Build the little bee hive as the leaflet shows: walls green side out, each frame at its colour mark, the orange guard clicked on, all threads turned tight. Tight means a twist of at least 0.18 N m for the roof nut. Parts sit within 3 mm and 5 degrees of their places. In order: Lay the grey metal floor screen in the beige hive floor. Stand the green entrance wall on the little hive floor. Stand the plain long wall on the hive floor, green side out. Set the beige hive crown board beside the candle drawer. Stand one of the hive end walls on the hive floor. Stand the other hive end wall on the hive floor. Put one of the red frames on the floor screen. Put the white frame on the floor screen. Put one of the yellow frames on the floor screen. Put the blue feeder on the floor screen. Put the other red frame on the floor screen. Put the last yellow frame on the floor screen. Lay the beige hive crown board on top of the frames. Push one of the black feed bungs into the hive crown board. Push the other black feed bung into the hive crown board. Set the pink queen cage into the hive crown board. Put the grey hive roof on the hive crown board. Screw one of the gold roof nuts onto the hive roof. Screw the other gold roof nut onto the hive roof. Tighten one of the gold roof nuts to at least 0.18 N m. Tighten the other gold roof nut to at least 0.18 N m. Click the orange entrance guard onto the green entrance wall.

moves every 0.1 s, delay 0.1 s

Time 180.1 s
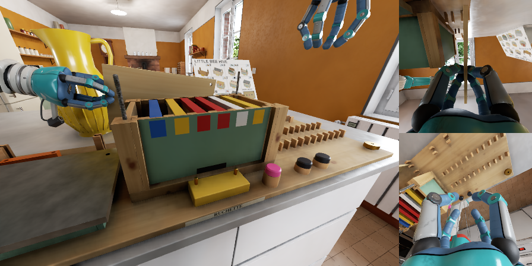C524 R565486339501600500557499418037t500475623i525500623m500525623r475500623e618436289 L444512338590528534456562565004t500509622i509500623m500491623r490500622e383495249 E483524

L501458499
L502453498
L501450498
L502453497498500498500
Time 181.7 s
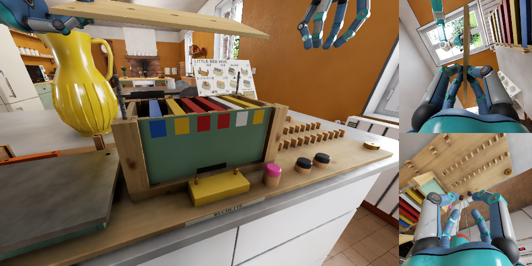C523 R565486339501600500557499418037t500475623i525500623m500525623r475500623e618436289 L456478319599500515507588453004t500508622i509500623m500491623r490500622e375480244 E483524

L504511492487503494500
L502502496494502497500
hold
hold
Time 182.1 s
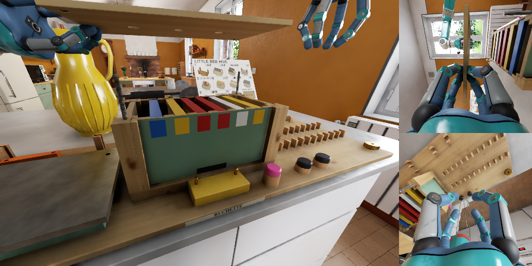C524 R565486339501600500557499418037t500475623i525500623m500525623r475500623e618436289 L458484315599494511512572432004t500508622i509500623m500491623r490500622e375484243 E483524

hold
L501498499
hold
hold
hold
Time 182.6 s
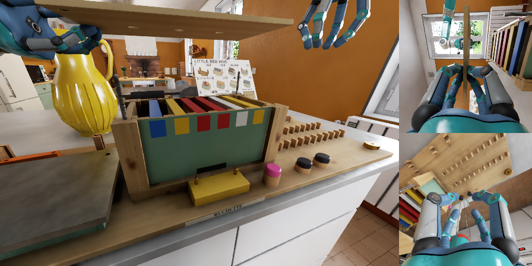C524 R565486339501600500557499418037t500475623i525500623m500525623r475500623e618436289 L458484315599494511512572432004t500508622i509500623m500491623r490500622e375484243 E483524

L504503498500499500500
L508510496499497499500
L515520494498494499500
L519525493498493498500
L517522494498494498500
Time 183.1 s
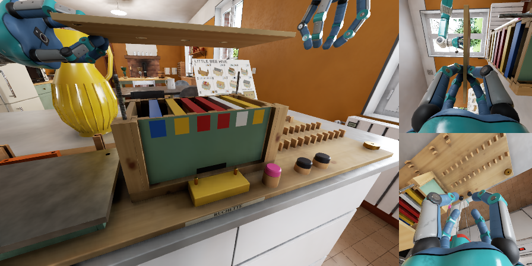C524 R565486339501600500557499418037t500475623i525500623m500525623r475500623e618436289 L462489314599494516515571432004t500508622i509500623m500491623r490500622e375487242 E483524

L511514496499496499500
L505506497
hold
hold
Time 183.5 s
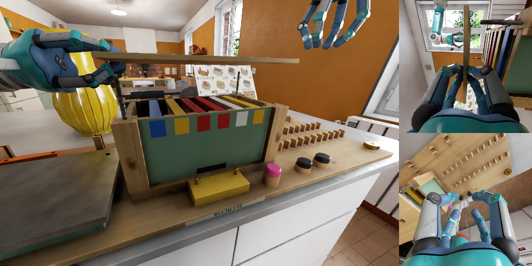C524 R565486339501600500557499418037t500475623i525500623m500525623r475500623e618436289 L467496313597493522520570431004t500508622i509500623m500491623r490500622e375493240 E483524

Lt500469473i458499450m500542449r540499453
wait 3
L501500499
L501503499500500499500
L500506499
L500507499
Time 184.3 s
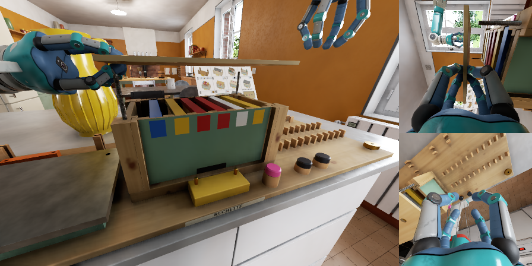C524 R565486339501600500557499418037t500475623i525500623m500525623r475500623e618436289 L467497312597493522520570431004t500508622i509500623m500491623r490500622e375493240 E483524

L500507499
L500506499
L500505499
L501503499
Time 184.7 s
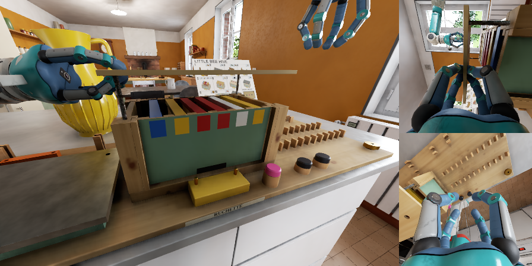C524 R565486339501600500557499418037t500475623i525500623m500525623r475500623e618436289 L467501312597493522520570431004t500508622i509500623m500491623r490500622e376495240 E483524

L501501499t500470474i458499450r540499452
hold
hold
hold
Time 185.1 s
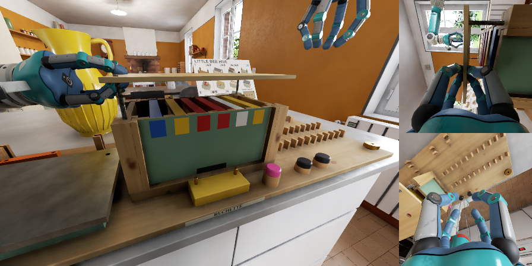C524 R565486339501600500557499418037t500475623i525500623m500525623r475500623e618436289 L467502312597493522520570431004t500508622i509500623m500491623r490500622e376496240 E483524

L500498499
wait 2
L500503499500500500500
L501508499499500502500
L502512499499500503500
L501512499499500503500
L501510499
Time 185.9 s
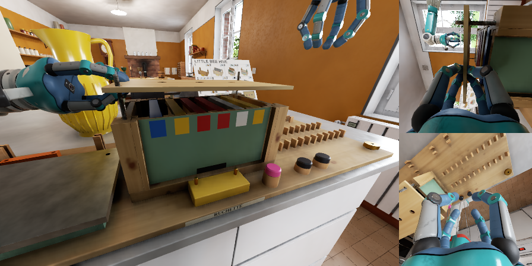C524 R565486339501600500557499418037t500475623i525500623m500525623r475500623e618436289 L467506312598496522518569430004t500508622i509500623m500491623r490500622e376496240 E483524

L501506499
L501502499500500500500
hold
L500498499
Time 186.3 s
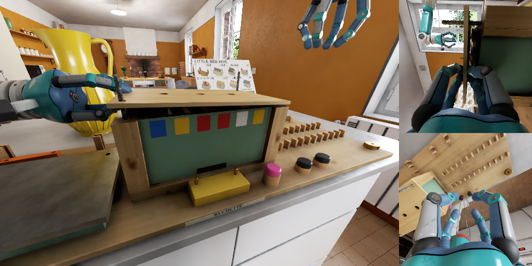C524 R565486339501600500557499418037t500475623i525500623m500525623r475500623e618436289 L467510312598498522517569430004t500508622i509500623m500491623r490500622e377497241 E483524

hold
Lt500476482i463499465m501537464r535499466
Lt500491495i485499491m500516491r515499491
Lt500501500i501500500m500499500r499500500
Lt500502500i502500500m500498500r498500500
L501499499500500500500t500503500i503500500m500497500r496500500
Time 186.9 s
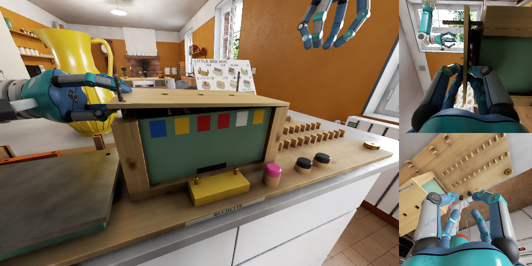C523 R565486339501600500557499418037t500475623i525500623m500525623r475500623e618436289 L467509312598499521516569430006t500510622i510500623m500490623r490500622e377497241 E483524

Lt500503499i503500499m500497499r496500499
Lt500506500i507500499m500494499r493500500
Lt500506500m500493499r492500501
Lt500506501i504500500m500495500r491500502
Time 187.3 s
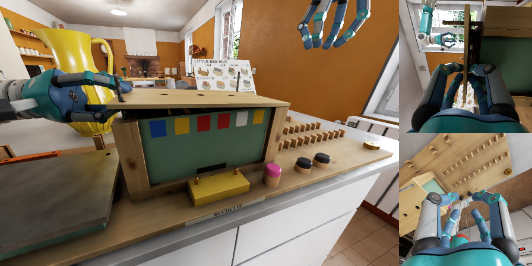C523 R565486339501600500557499418037t500475623i525500623m500525623r475500623e618436289 L467510312598499521516569430015t500514622i514500623m500486623r487500621e377497241 E483524

Lt500501501i502500501m500498501r491500503
Lr491500503
L499500500r490500503
L498500499r490500504
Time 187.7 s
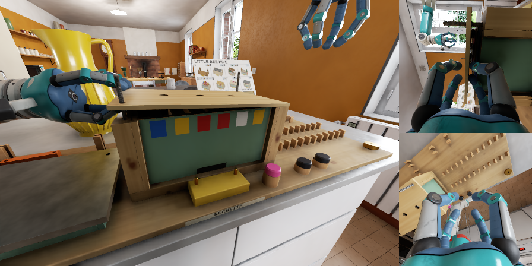C523 R565486339501600500557499418037t500475623i525500623m500525623r475500623e618436290 L467509312598499521516569430023t500518623i518500623m500482623r483500621e377497241 E483524

L497501499
L497501498r491500503
L497503498
L498505499
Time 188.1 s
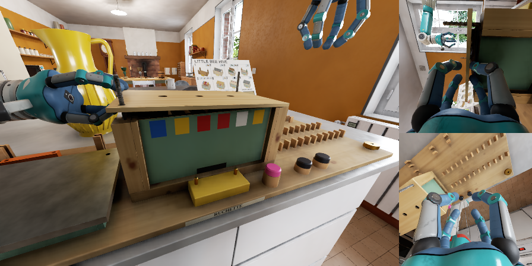C523 R565486339501600500557499418037t500475623i525500623m500525623r475500623e618436290 L466510312598499522517569430023t500518624i518500623m500482623r480500623e376497240 E483524

L498508499t500499499
L499510499r492500503
L499512498
L498513497r488500504
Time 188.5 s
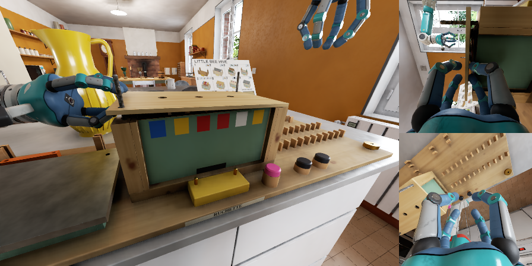C523 R565486339501600500557499418037t500475623i525500623m500525623r475500623e618436290 L465511312598497522517570431022t500517623i518500623m500482623r485500622e376498240 E483524

L496513496t500501501r486500505
L493511495r483500505
L490497496r488500503
L488494495r502500499
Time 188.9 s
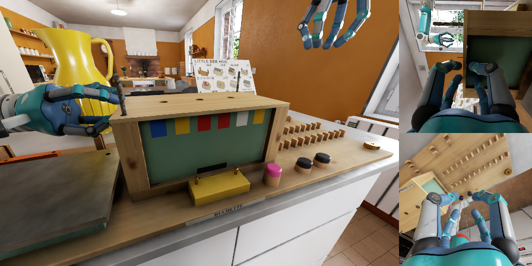C524 R565486339501600500557499418037t500475623i525500623m500525623r475500623e618436289 L463514311598498521517569430022t500517623i518500623m500482623r473500626e376499238 E483524

L491495496r509500498
L497497498r510500498
Lr507500498
hold
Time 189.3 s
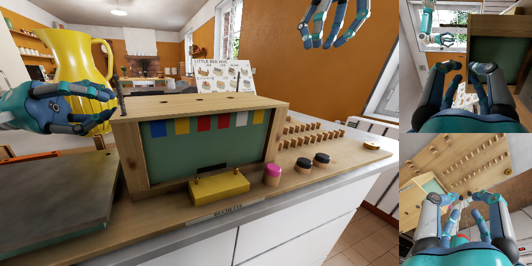C523 R565486339501600500557499418037t500475623i525500623m500525623r475500623e618436289 L460513310598499521516569430022t500518623i518500623m500482623r479500624e374498236 E483524

Rt500498500i503500500m500503500r497500500 L499498499
R499501497 L495495497
R499506495r498500500 L491492496501500501500
R496516489 L491491495503500503500
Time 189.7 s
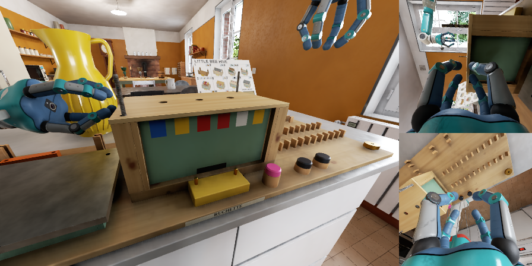C524 R565487339501600500557499418041t500473623i527500623m500527623r473500623e618436289 L459512309598499521516569430022t500518623i518500623m500482623r482500623e373497236 E483524

R493526483 L493491495507500506500
R491536478 L494490495514501513500
R489543473e504506499 L493489494520502520500
R489546471 L492487492525504524500
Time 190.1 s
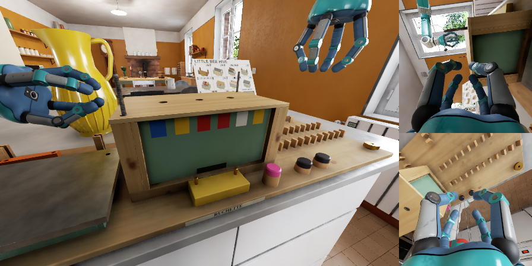C524 R562500331501600500557499418042t500473623i527500623m500528623r473500623e620438289 L455509307597510521505581441022t500518623i518500623m500482623r482500623e370491233 E483524

R488546471 L492487491527507526500
R488546472 L492486492527510527500
R489545473 L491486493526512528500
R490539476 L491486492525514527500
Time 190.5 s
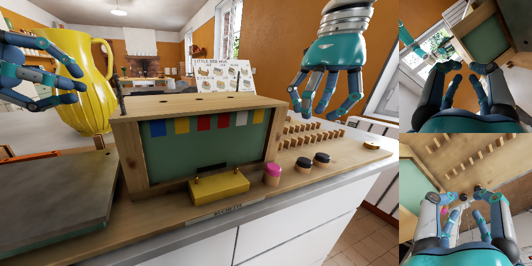C523 R557521319501600500557499418042t500473623i527500623m500528623r473500623e620442291 L451504304590539520465591478022t500518623i518500623m500482623r482500623e367475232 E483524

R492531480 L491486492524517527500
R494519487e495504508 L492487492522519527500
R497509493e497499504 L492486492521521526500
L492486492519524526500
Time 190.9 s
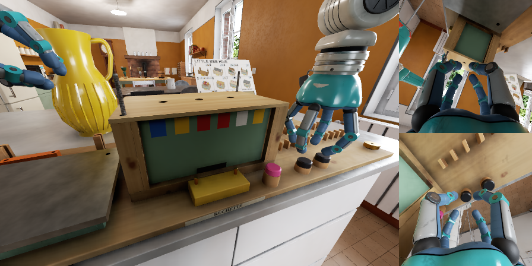C524 R554533311501600500557499418042t500473623i527500623m500528623r473500623e617446296 L447499301573567517431570522022t500518623i518500623m500482623r482500623e368461232 E483524

L492486492517525526500
L492486492515527525500
L492487492513529524500
L492487492511530524500
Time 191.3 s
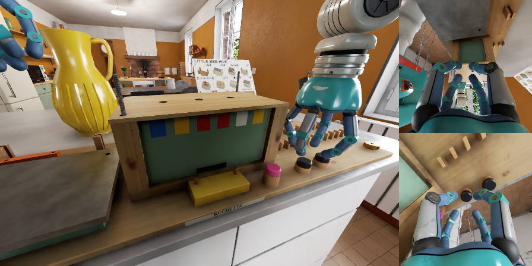C524 R553533311501600500557499418042t500473623i527500623m500528623r473500623e616446297 L442494298548587511429531563022t500518623i518500623m500482623r482500623e371451234 E483524

L492487492508531524500
L492486492505532523500
L493487493503531521500
L494488493501528519500
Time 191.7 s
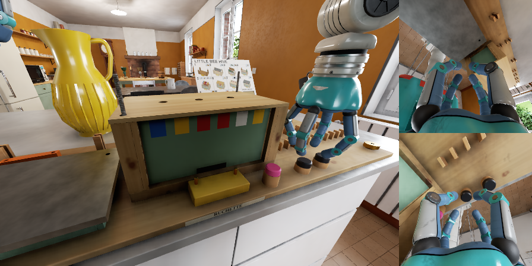C523 R554533311501600500557499418042t500473623i527500623m500528623r473500623e616446297 L438489295519598505461503592022t500518623i518500623m500482623r482500623e377444239 E483524

L495491494500524516500
L497494496499516510500
L498496497499508505500
hold
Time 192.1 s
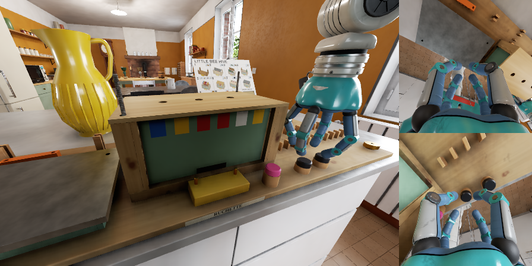C523 R554533311501600500557499418042t500473623i527500623m500528623r473500623e616446297 L436486293500600502491498600022t500518623i518500623m500482623r482500623e382440243 E483524

hold
L501499499500500500500
hold
hold
R501502499
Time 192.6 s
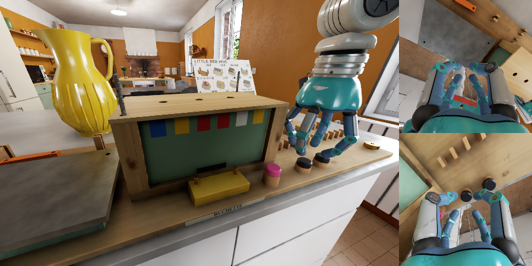C523 R554533311501600500557499418042t500473623i527500623m500528623r473500623e616446297 L436486293499600502492498600022t500518623i518500623m500482623r482500623e382439244 E483524

R501507499
R501513500
R501517500501499500500
R500514499
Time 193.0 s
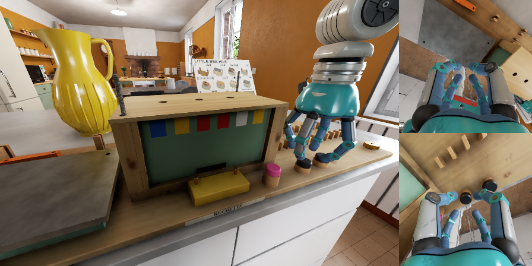C523 R554537311501600500557499418042t500473623i527500623m500528623r473500623e616447298 L436486293499600502492498600022t500518623i518500623m500482623r482500623e382439244 E483524

R500509499
hold
R501500499
hold
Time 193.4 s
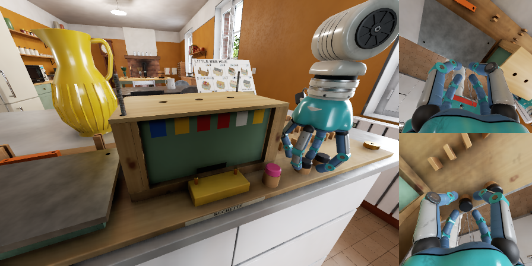C523 R554541311501600500558500418042t500473623i527500623m500528623r473500623e615450299 L436486293499600502492498600022t500518623i518500623m500482623r482500623e382439244 E483524

hold
Rt500503500i497500500m500496500r504500500
Rt500504500i496500500r505500500
Rm500496500
Rt500504500i496500500m500495500r505500500
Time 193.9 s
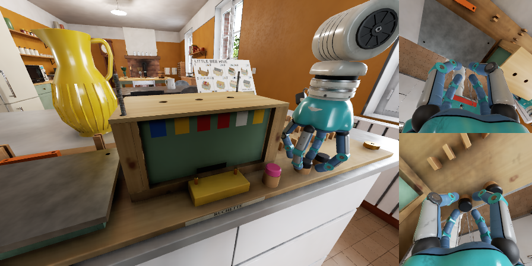C523 R554541311501600500558500418036t500476623i525500623m500525623r476500623e615450299 L436486293499600502492498600022t500518623i518500623m500482623r482500623e382439244 E483524

Rt500504500i496500500r505500500
Rt500504500i496500500m500495500r505500500
Rt500504500i496500500m500495500r505500500
Rt500504500i496500500m500495500r505500500
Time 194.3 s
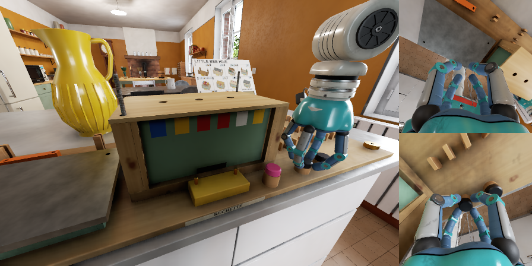C523 R554541311501600500558500418027t500480623i521500623m500520623r481500623e615450299 L436486293499600502492498600022t500518623i518500623m500482623r482500623e382439244 E483524

Rt500504500i496500500m500495500r501500500
Rt500504500i496500500m500500499
Rt500499500i498500500m500501499
Rt500513493i481500489m500478488r523500488
Rt500524484i467500476m500464475r536500474
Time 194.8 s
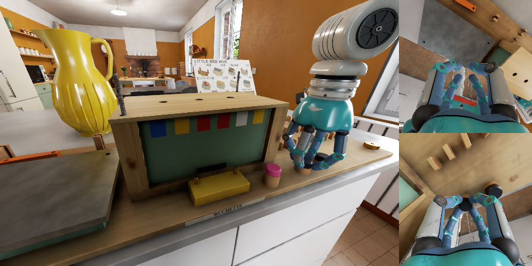C523 R554541311501600500558500418023t500483623i518500623m500520623r481500624e615450299 L436486293499600502492498600022t500518623i518500623m500482623r482500623e382439244 E483524

Rt500526482i465500472m500463472r538500470
Ri466500474m500464473r536500471
R500496500t500524483i467500474
R500490500
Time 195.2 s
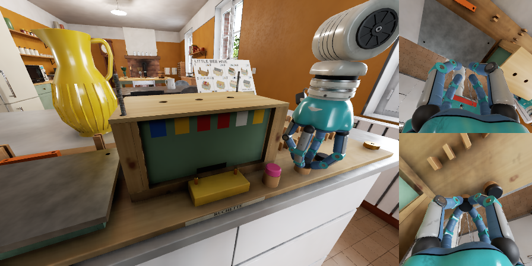C523 R554541311500600500558500418019t500485622i516500622m500517622r484500623e615450299 L436486293499600502492498600022t500518623i518500623m500482623r482500623e382439244 E483524

R500476499t500524484r536500472
R500462499
R501450498
R500443498e509478481
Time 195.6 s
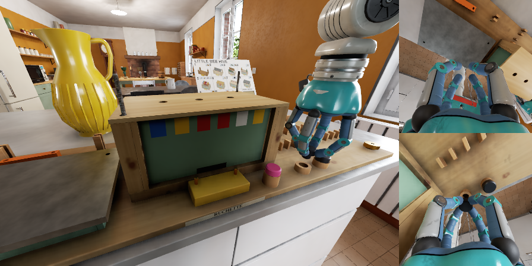C524 R554532311500600501558500418019t500485622i516500622m500517622r484500623e617446296 L436486293499600502492498600022t500518623i518500623m500482623r482500623e382439244 E483524

R498442498t500525482i465500472m500463471r538500469
R494445499t500528478i462500466m500460465r541500463
R484457500t500531475i460500461m500457460r543500457
R471470502t500530476i460500462m500458461r542500459
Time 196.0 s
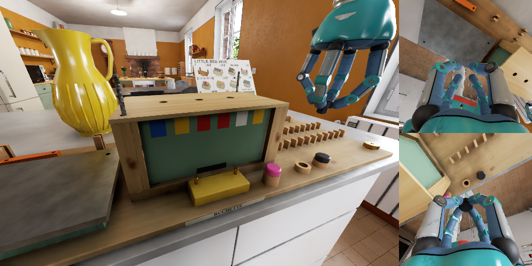C523 R553508311500600501558500418018t500485622i516500622m500517622r484500623e620438289 L436486293499600502492498600022t500518623i518500623m500482623r482500623e382439244 E483524

R456484503t500527480i463500468m500460467r540500465e461484523
R446494503t500523484i467500475m500465474r536500472e450486528
R441498503e445490528
R441499503e444494524
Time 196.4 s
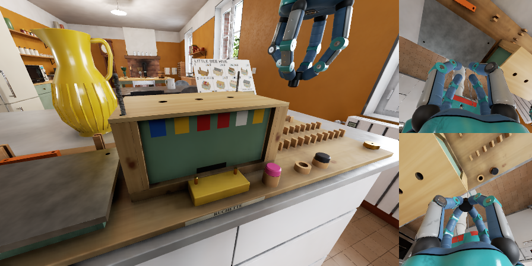C524 R535500312501600500558500418018t500485622i516500622m500517622r484500623e605431297 L436486293499600502492498600022t500518623i518500623m500482623r482500623e382439244 E483524

R441499503e443497519
R441499503e443499514
R440499503500501501500e442501510
R443501503
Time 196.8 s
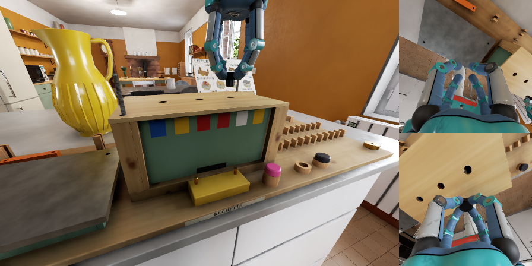C524 R509500314501600500558500418019t500485622i516500622m500517622r484500623e579430306 L436486293499600502492498600022t500518623i518500623m500482623r482500623e382439244 E483524

R449508502t500525482i465500472m499463471r538500469
R458514502t500528479i462500467m499460466r540500463
R473510501500500500500i463500468r540500464
R487503500t500523484i467501475m499465474r536501472
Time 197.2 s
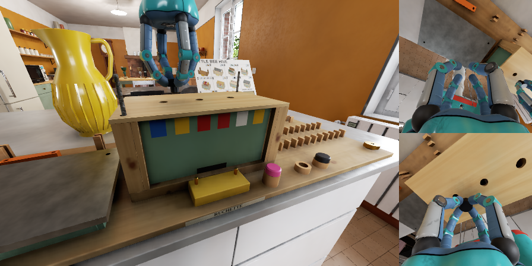C524 R487504315501600500557500418018t500485622i516500622m500517622r484500623e557433308 L436486293499600502492498600022t500518623i518500623m500482623r482500623e382439244 E483524

Rm499465474
Rm499465474
hold
R500499500
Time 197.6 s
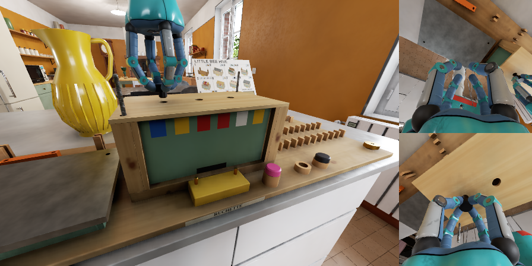C523 R483505315501600500557499418019t500485622i516500622m500517622r484500623e553435308 L436486293499600502492498600022t500518623i518500623m500482623r482500623e382439244 E483524

hold
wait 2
R500500499
R500501500499500501500
R500502501
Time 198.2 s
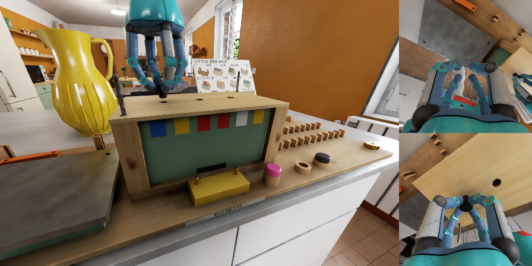C524 R483506315501600500557500418019t500485622i516500622m500517622r484500623e553435308 L436486293499600502492498600022t500518623i518500623m500482623r482500623e382439244 E483524

R500503500
R500505499
R500506499
R501506499
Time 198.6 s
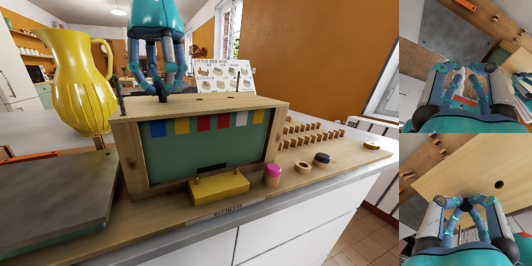C524 R483508316500600499557499418019t500485622i516500622m500517622r484500623e553436308 L436486293499600502492498600022t500518623i518500623m500482623r482500623e382439244 E483524

R501508499t500526481i464501470m499461469r539501466
R501507500t500529477i461501464m499459463r542501460
Rt500531474i459501459m499456458r544501454
R501504500i459501459m499456458
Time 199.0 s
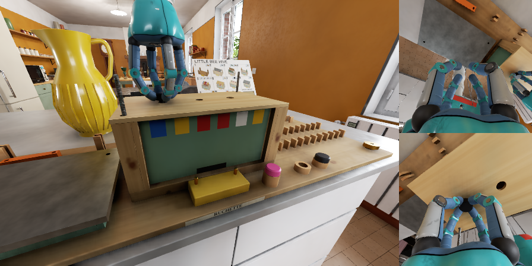C523 R483509315500600499557499418018t500485621i516500622m500517622r484500623e553437309 L436486293499600502492498600022t500518623i518500623m500482623r482500623e382439244 E483524

Ri459501459m499456458r544501454
Ri459501459m499456458r544501454
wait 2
Rt500518489i474501483m499473483r528501481
Rt500501500i499500500m500499500r501500500
Rt500499500i501500500m500501500r499500500
Rt500498500i502500500m500502500r498500500
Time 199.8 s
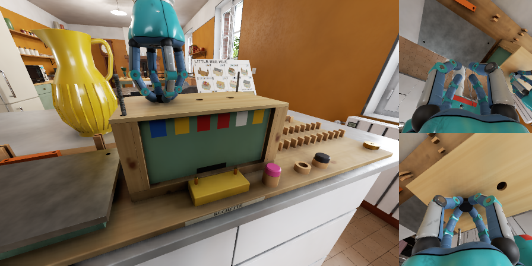C523 R483510315500600499557499418020t500485622i516500622m500517622r483500623e553437309 L436486293499600502492498600022t500518623i518500623m500482623r482500623e382439244 E483524

Rt500497500i503500500m500503500r497500500
Rt500494500i505500500m500504500r494500500
Rt500493501i506500501m500505500r493500500
Rt500495501m500506501r492500501
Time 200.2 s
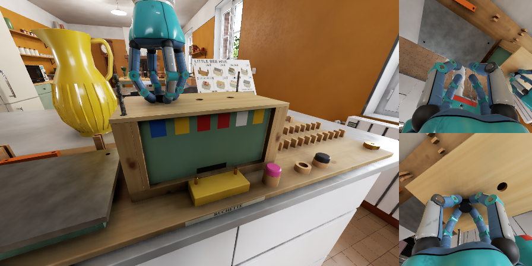C523 R483510315500600499557499418026t500481622i519500622m500520622r481500622e553438309 L436486293499600502492498600022t500518623i518500623m500482623r482500623e382439244 E483524

Rt500497501i504500501m500506501r493500501
Rt500497501i504500501m500506501r494500501
R500498500t500497501i504500501m500505501
R500494500500499499500t500497501i504500502
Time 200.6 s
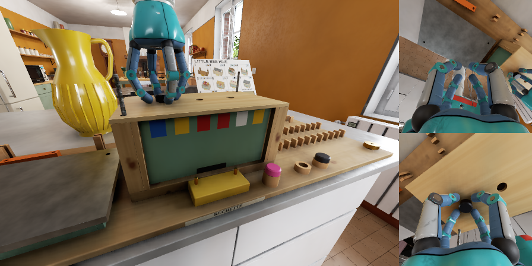C523 R483510315500600499557499418034t500477622i523500622m500524622r475500623e553438309 L436486293499600502492498600022t500518623i518500623m500482623r482500623e382439244 E483524

R500489499501499499500m500501501r499500501
R501487498t500501500i500500501m500498500r503500500
R501490498t500501500i498500499m500497500
Ri498500499
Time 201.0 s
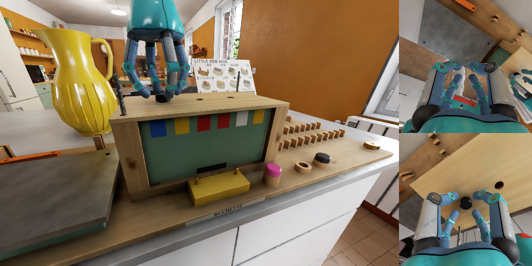C524 R483507316501600500558499418040t500474623i527500624m500527623r472500624e553436308 L436486293499600502492498600022t500518623i518500623m500482623r482500623e382439244 E483524

hold
hold
hold
Rt500509500i492500500m500492500r509500500
Rt500512500i488500500m500488500r512500500
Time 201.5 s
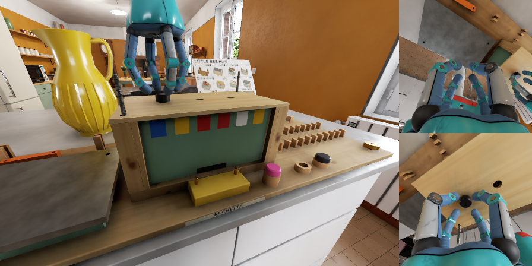C524 R483506316501600500558499418037t500475623i525500623m500525623r475500623e553436308 L436486293499600502492498600022t500518623i518500623m500482623r482500623e382439244 E483524

Rt500513500i488500500m500488500r513500500
Rt500504498i494500497m500493497r507500497
Rt500516491i477500487m500477487r523500487
Rt500503498i496500498m500496498r505500498
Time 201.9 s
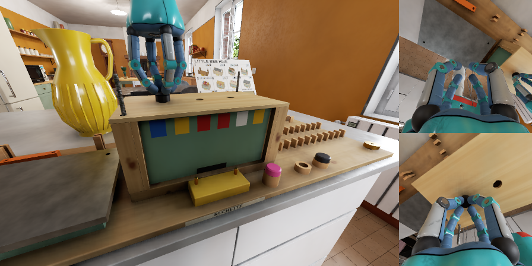C524 R483506316501600500558499418013t500488623i514500623m500514623r486500623e553436308 L436486293499600502492498600022t500518623i518500623m500482623r482500623e382439244 E483524

Rt500515492i480500488m500481488r520500488
Rt500507497i490500495m500489495r511500495
Rt500501500i499500500m500498500r501500500
Rt500497503i504500504m500504504r496500504
Rt500498501i502500502m500502501r498500501
Rt500501500i499500500m500499500r502500500
R500499499t500505498i494500497m500493497r507500497
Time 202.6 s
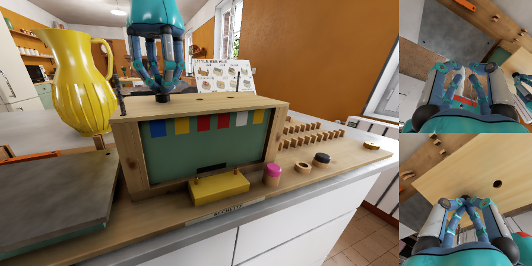C524 R483506316501600500558499418006t500490622i509500622m500509622r491500622e553436308 L436486293499600502492498600022t500518623i518500623m500482623r482500623e382439244 E483524

R500501499t500515492i480500487m500480487r520500487
R500505499500499500500t500516489i478500484m500477483r523500483
R501508499t500497501i503500502m500503502r497500502
R501510499t500496502i504500503r495500503
